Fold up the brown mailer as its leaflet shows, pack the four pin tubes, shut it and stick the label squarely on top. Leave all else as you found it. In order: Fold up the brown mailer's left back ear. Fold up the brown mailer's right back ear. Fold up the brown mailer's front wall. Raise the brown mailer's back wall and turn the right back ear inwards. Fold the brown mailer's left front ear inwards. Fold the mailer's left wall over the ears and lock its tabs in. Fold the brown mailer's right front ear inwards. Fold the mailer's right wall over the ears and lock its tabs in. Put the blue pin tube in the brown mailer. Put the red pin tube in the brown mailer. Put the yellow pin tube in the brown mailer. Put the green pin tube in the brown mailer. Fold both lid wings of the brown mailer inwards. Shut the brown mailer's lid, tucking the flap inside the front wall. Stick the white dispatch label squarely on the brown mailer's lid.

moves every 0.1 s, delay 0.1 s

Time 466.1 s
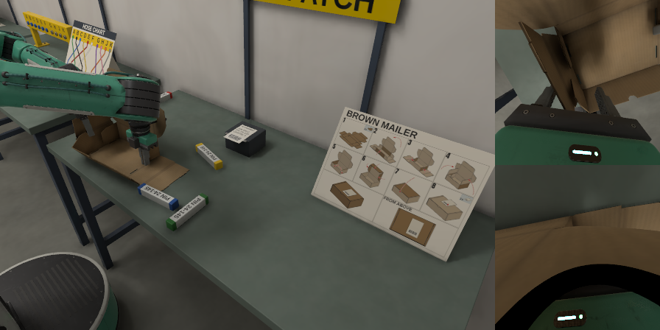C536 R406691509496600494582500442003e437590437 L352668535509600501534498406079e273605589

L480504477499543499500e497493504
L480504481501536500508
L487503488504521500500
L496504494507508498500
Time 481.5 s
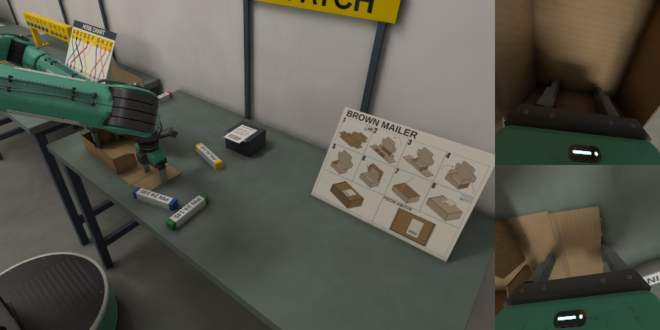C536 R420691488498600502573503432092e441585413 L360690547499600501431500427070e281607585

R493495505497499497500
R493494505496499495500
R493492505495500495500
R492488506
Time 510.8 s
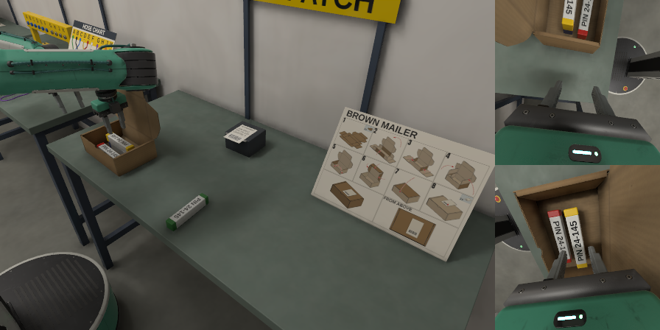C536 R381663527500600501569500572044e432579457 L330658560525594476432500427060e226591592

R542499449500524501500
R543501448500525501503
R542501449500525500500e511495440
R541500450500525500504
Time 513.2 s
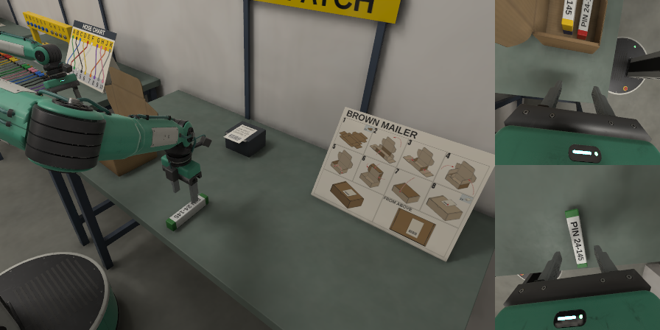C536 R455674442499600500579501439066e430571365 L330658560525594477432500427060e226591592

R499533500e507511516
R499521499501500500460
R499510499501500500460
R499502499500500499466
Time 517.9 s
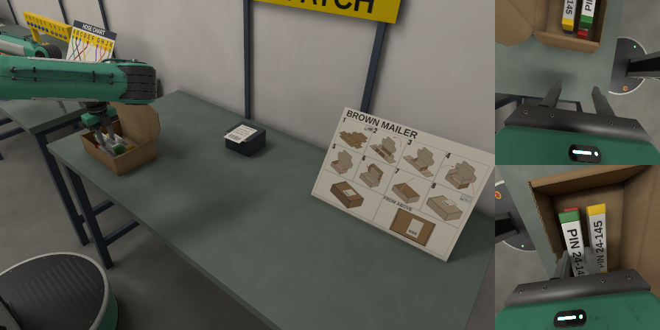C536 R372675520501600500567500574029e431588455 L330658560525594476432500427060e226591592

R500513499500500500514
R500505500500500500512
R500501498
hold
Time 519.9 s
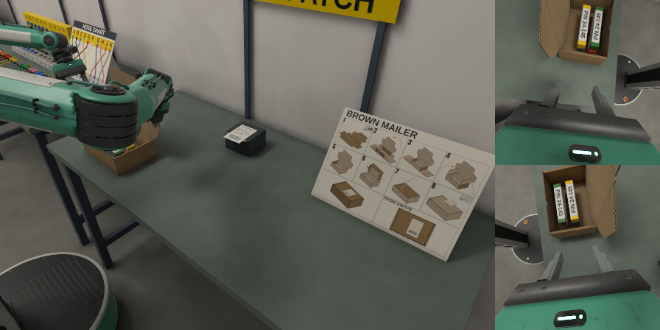C536 R420644496459584536567500574059e439574386 L339645573540584463432500427060e225588592

R515489546512500512500e507513534 L551482512488499487500
R504494535508500507500e505511527 L533490505492499492500
R499497512503500503500 L510496501
R496497499
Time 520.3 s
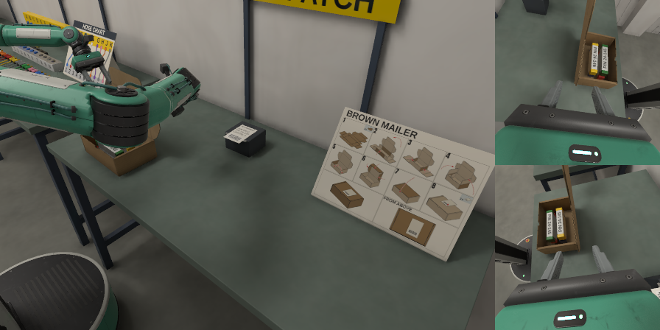C536 R428641510448571547567500574059e440579394 L357639578551571451432499427060e235594593

L497498497501500499500
hold
hold
hold
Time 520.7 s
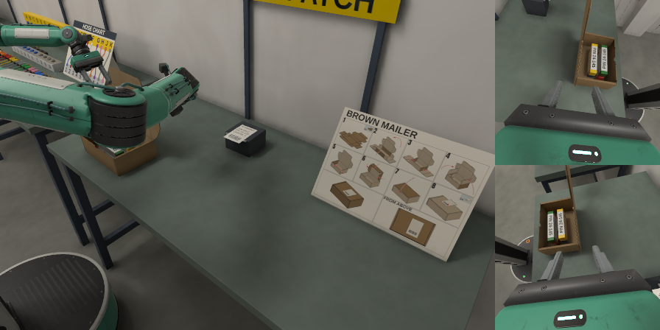C536 R427640510447571547567500574059e440579394 L356639577552571452432500427060e235594593

hold
hold
hold
R498499499
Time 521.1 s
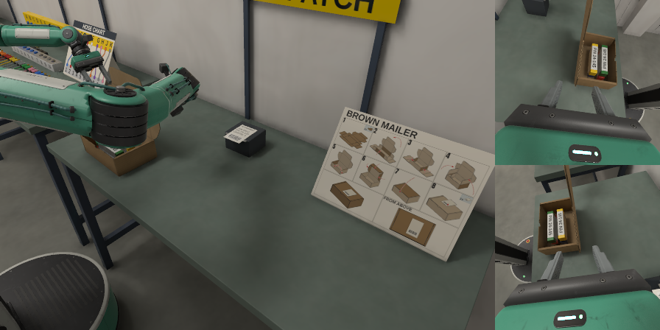C536 R427640510447571547567500574059e440579395 L356639577552571452432500427060e235594593

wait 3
R500499500 L499499500
R500499502 L500499502 B498499500
R500499504 L501499504 B496498500
R501499505 L501499505 B494497500
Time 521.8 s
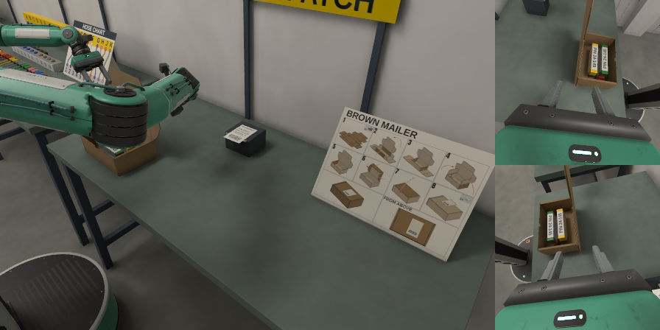C536 R427640510447571547567500574059e440579395 L356639578552571452432500427060e235594593

R502498506 L502499506 B492497500
R503498508 L503499509 B491496500
R503499511 L503499510 B489495500
R504499513 L504499512e509497502 B488494500
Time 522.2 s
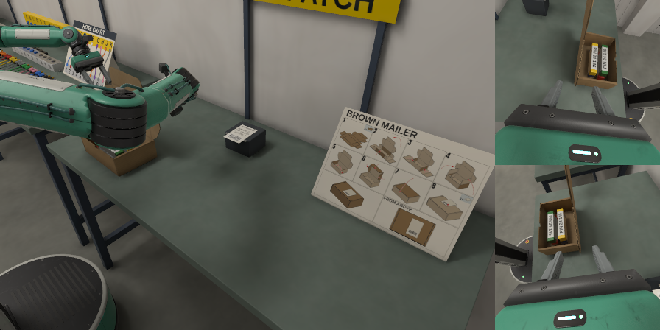C536 R427640510447571547567500574059e439579394 L356639578552571452432500427060e236594590

R504499512 L504499512 B487494500
R504498513 L504499513 B486494500
R504499514 L504500514 B486493500
R503499514 L504499514 B486493500
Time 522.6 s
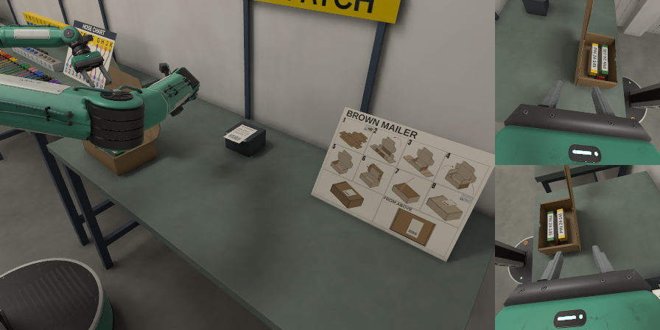C536 R427640510447571547567500574059e438580395 L356639578552571452432500427060e236594585

R504499513 L505499514 B486494500
R504499513 L505499513 B486494500
R504499513e501498518 L503499513 B487494500
R503499512e500499515 L503499511 B488494500
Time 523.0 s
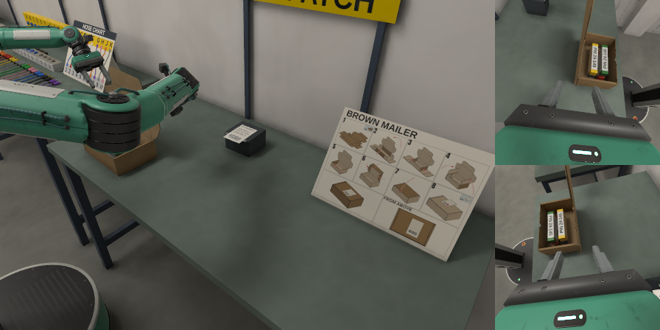C536 R427640510447571547567500574059e436581395 L356639578552570452432500427060e238594579

R503499510 L503499510 B490495500
R502500508 L503500508 B491496500
R502499507 L502500507 B493497500
R501499505 L501499505 B494497500
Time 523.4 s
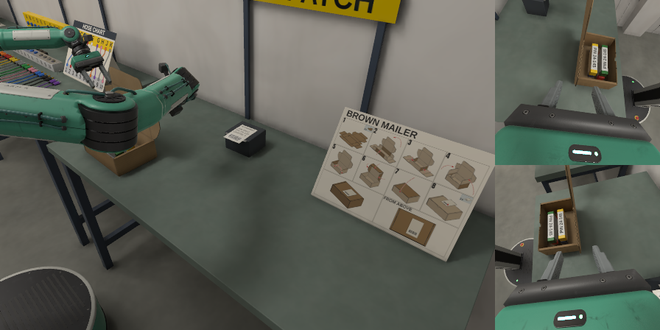C536 R427640510447571547567500574059e434581395 L356639577552571452432500427060e239594574

hold
R499499500 L500499500
hold
hold
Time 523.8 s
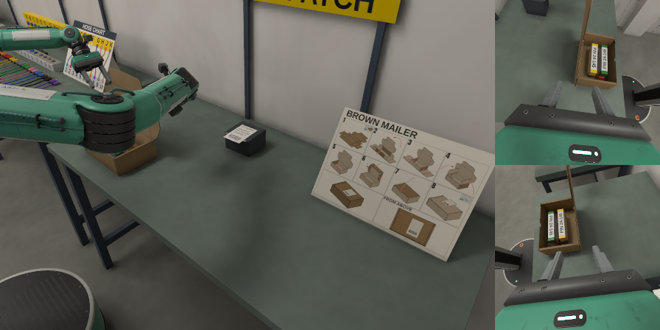C536 R427640509447571547567500574059e434582395 L356639577552571452432500427060e240594572

hold
hold
R494508503 L507508491
R489517508 L515517484
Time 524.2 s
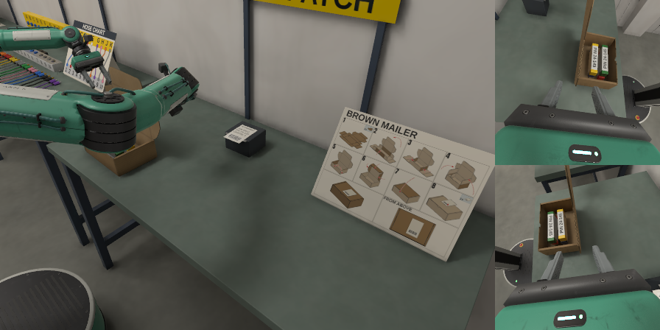C536 R427640510447571547567500574059e434582395 L356639577552571452432500427060e240594572

R488521510500501500500 L518521481
R489519509500501500460 L517519483500500500460
R492511505500501500460 L510511488500500500460
R496502501500500500460 L502503496501500500460
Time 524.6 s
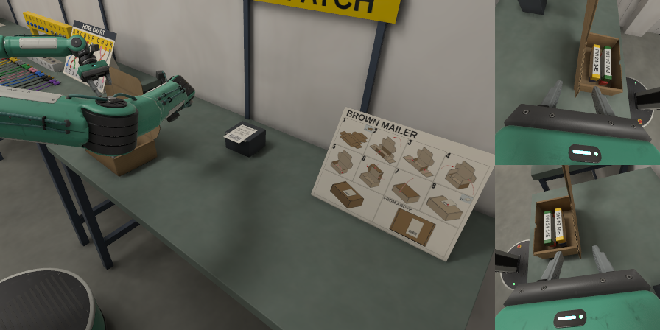C536 R422648514448571548568500574051e433586399 L364647571552571451432500427056e246599571

R498499499500500499471 L499498499501500500466
R499499499
hold
R499499499500502500500 L499499499500498500500
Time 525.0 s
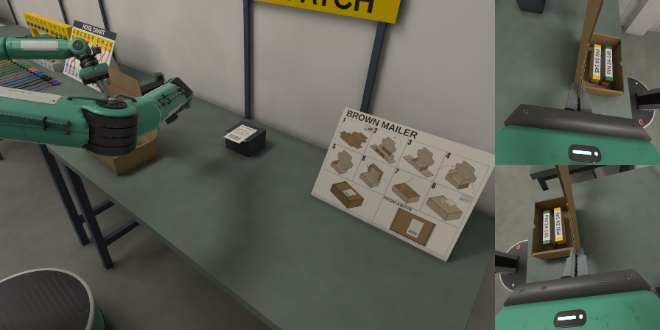C536 R422649514448571548568500573002e433587399 L364648570551571452432500427002e247600571

R496500497500511500500e502494490 L497499496500489500500
R492500494500521499500 L495499492500478500500e475495502
R489500493501526499500 L494499489500474500500e472492502
R489500494500527500500 L494499488499474500500e479490502
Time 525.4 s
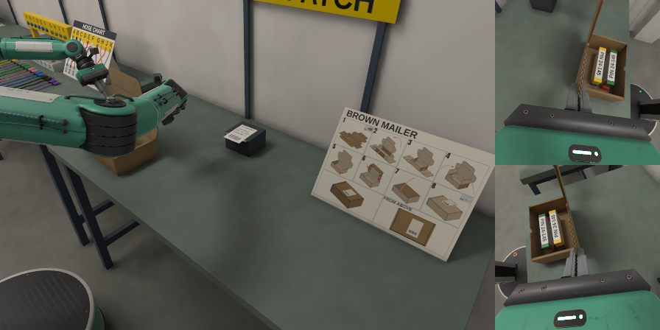C536 R420649513457571556579500561002e434584393 L363648569559571462445501416002e240598571

R491500497500524500500 L496499489499477500500e486492501
R493500498500520500500e502482500 L498498490499481500500
R493501498500519500500e501492501 L499498491499482500500
R492501498500519500500e499507499 L500499490499482500500
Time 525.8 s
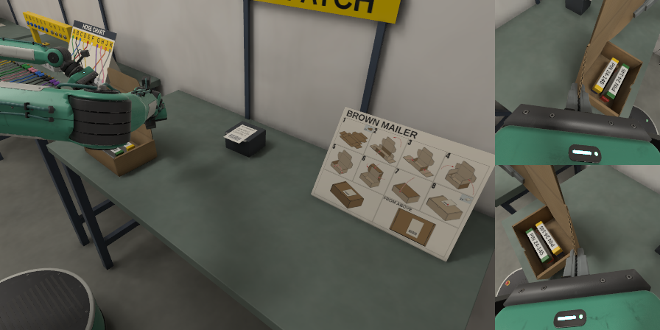C536 R416649511479571567595500530002e435575388 L361648565569571485478501403002e232595571

R491501498500519500500e497522495 L500499489499482500500
R491501499500520500500e494534497 L501498489498481500500
R491501500500523500500e493536502 L502499488498478500500
R491501501500526500500e493533510 L503499487499476500500
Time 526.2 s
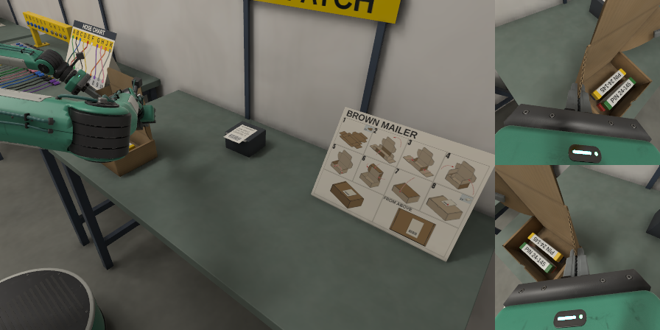C536 R413649510499571571600500501002e434583385 L361648562570571506507501400002e231599570

R491501503500527500500 L504499487499475500500
R491501504501527500500 L505499489499475499500
R491501504501527500500 L506499489499475499500e531525488
R491502504502527499500 L506500489500474498500e534524486
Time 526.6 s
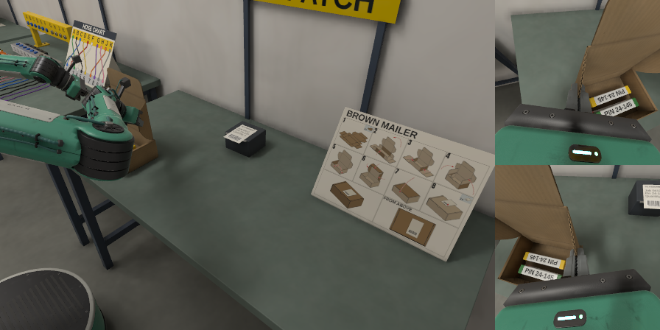C536 R409649511527571566593500462002e430596391 L362648557563570533545501411002e239611565

R491502504503527499500 L505500490500474497500e535524484
R491504501505523497500 L502502489502478495500e527524483
R490509495511514491500 L496506487508487489500e506523484
R489513489516506485500 L491510486514495484500e487522484
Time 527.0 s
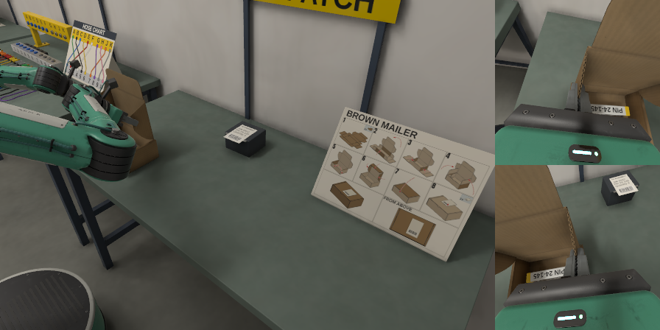C536 R404650513552567554572500431002e425607405 L364649553549566556575501434002e252621559

R489516486519502483500 L488514485517499481500e479522484
R490517487519501482500e485526489 L488516487518500481500e480521483
R491519488519501481500e484526494 L488519489517500480500e482520481
R492516491515501484500 L490517490514500483500e488517484
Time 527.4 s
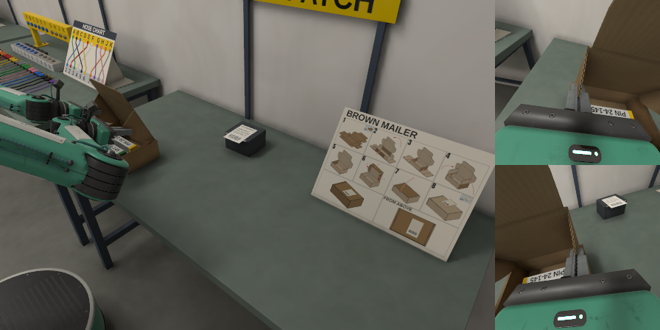C536 R399656508566535566569504428002e419619400 L360655547560535572577499437002e246631552

R495508494508501491500 L493510493507500491500
L497503497500500497500
R500499500 L498501498
hold
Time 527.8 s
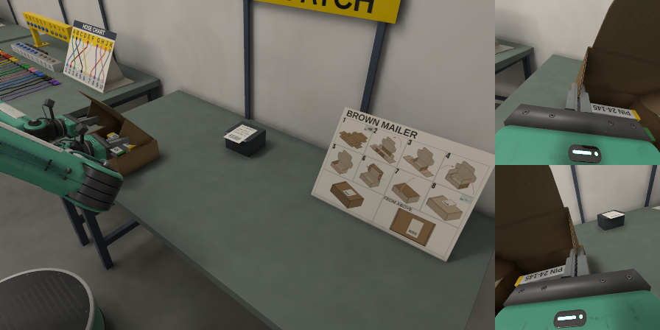C536 R397660506570515570570504429002e415624399 L358659545563515576577498436003e244635547

L499499500500500500500
hold
hold
hold
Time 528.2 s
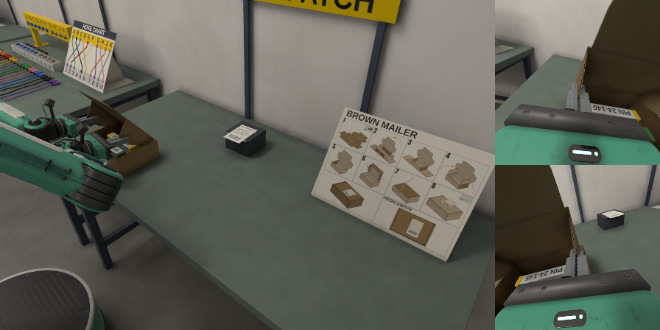C536 R397661506570516570570505429002e415624399 L358659545563515576577499436002e244635547

L499499500500500500500
hold
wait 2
L499499500500500500500
hold
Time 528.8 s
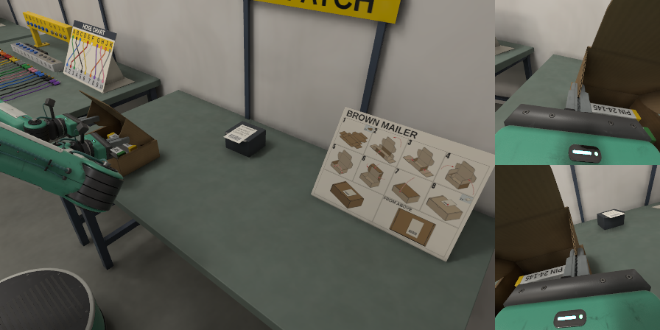C536 R397661506570516570570505429002e415624399 L358659545563516576577500436002e244635548

hold
hold
L499499499500500499523
hold
hold
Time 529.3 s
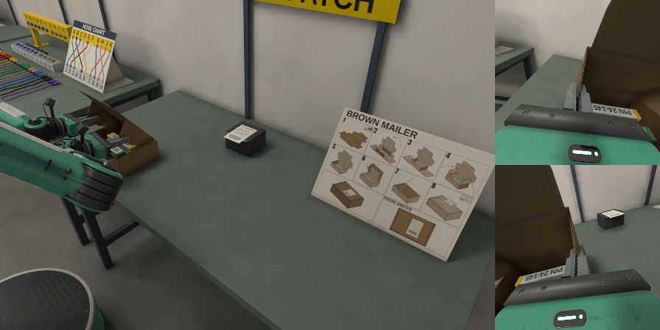C536 R397661506570516570570505429002e415624399 L358659545563515576577500436017e244635548

hold
L499499499
L486495487497500497500
L468489469497501497505e480504495
L465484471499507507500e476491507
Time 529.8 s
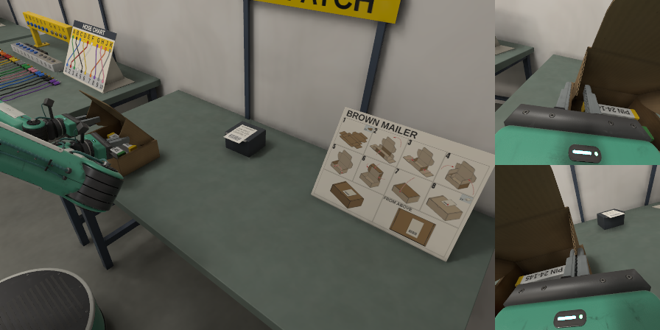C536 R397661506570516569570505429002e415624399 L356658543563515576577497436025e242636547

L476481487501515518506e476471525
L485478501501520524500e478455535
L487475506501522527505e481447537
L487473507501522527500e484441536
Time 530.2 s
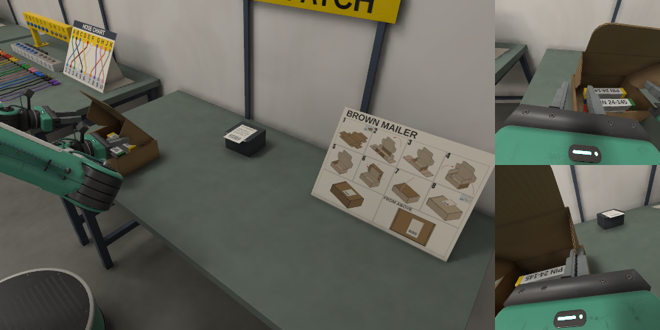C536 R397661506570516569570505428002e415624399 L345650535571531563563512423036e231625555

L488473507501522527505
L489473507501522527500
L489473507501522527505
L494473507501522527500
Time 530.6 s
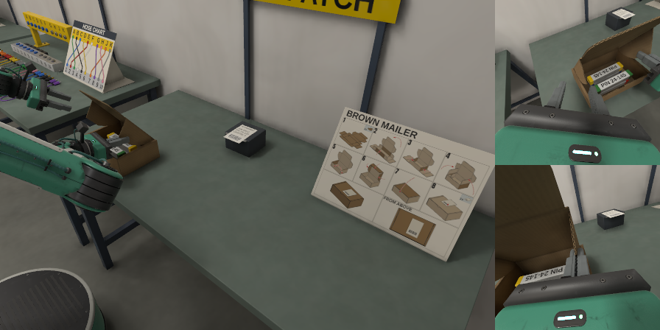C536 R397661506570516569570505428002e415624399 L340639539569560540526531408046e226600568

L502473507501522527504
L514473507501522527500
L526472506501522527504
L534473504501522527500
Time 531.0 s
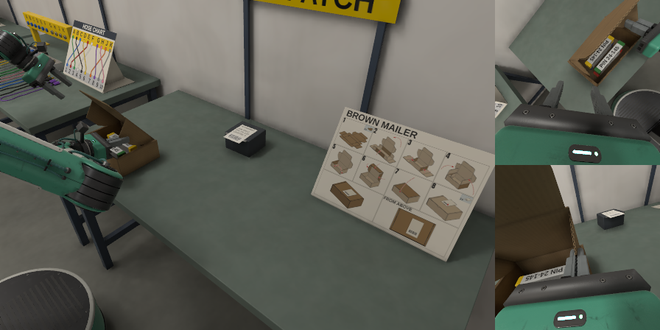C536 R397661506570516569570505428002e415624399 L341628542550584520482533407055e233580575

L537476502501522527500
L543483497501518522500
L550491491500513516500
L552502485500509511500e571493480
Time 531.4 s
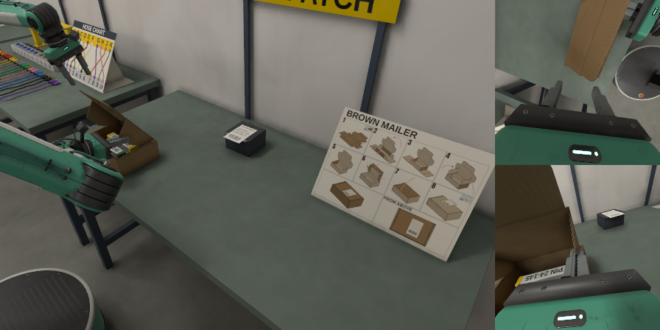C536 R397661506570516569570505428002e415624399 L358619543520598509445519419059e262567576

L549511481501506508500
L532518478501504504500
L512521475
L494522477502500498500
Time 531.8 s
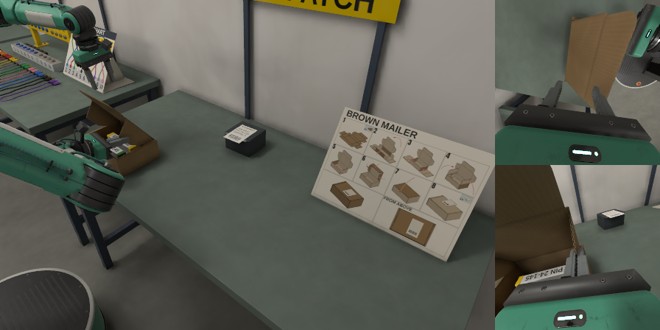C536 R397661506570516570570505429002e415625399 L378622535507600507434510426059e288567567

L485521480503500497507
L486523485505500494500
L490529489508500492497
L496532495509500491500
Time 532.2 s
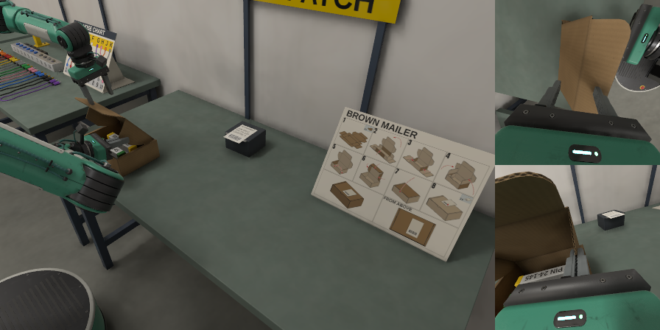C536 R397661505570515570570505429002e415625399 L375632527511599513435517426066e289572567

L502533502509500491490e500514498
L509528510510500491500
L515522517511500490494
L516514519511500489500
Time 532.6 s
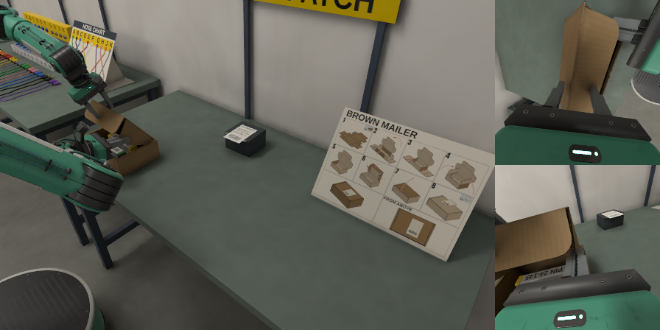C536 R397661505570516569569504428002e415624399 L376644528524593527438536430052e289577566

L515507520510499490500
L510500513507499493500
hold
L500498502
